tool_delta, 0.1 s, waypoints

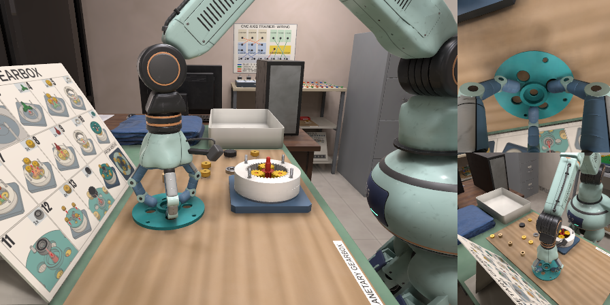R -108 273 498, 0 100 -1, -67 0 -74, 48, tips 0 -32 132, 28 16 133, -28 15 132. Base. Camera 288, 0 31 95, 100 -1 0

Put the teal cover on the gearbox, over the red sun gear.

R500500500500500499501t500500500i500500500m500500500 B500500500
